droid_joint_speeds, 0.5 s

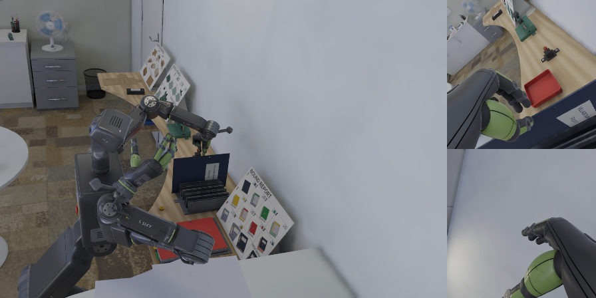R joints 101 44 28 136 70 -104 130, 140 -297 1512, 32 76 56, 75 -56 34, 96, tips 15 -12 123, 21 106 124, 4 106 125, -13 107 122, -28 104 102. L joints 124 33 -132 79 -92 99 -56, 544 360 1043, 0 7 -100, 2 -100 -7, 12, tips 15 -33 125, 23 -60 126, 6 -61 126, -10 -40 66, -21 -39 60. Torso joints 393. Base. Camera -91 -1352 2117, 35 80 -50, 93 -34 10

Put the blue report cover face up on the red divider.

[0.00, 0.00, 0.00, 0.00, 0.00, 0.00, 0.00, 0.00, 0.000, 0.000, 0.000, 0.000, 0.000, 0.000, 0.000, 0.000, 0.000, 0.000, 0.000, 0.000, 0.000, 0.000, 0.000, -0.06, 0.00, -0.01, 0.02, -0.02, -0.04, 0.05, 0.88, 0.000, 0.000, 0.000, 0.000, 0.000, 0.000, 0.000, 0.000, 0.000, 0.000, 0.000, 0.000, 0.000, 0.000, 0.000, 0.000, 0.000, 0.000, 0.000]
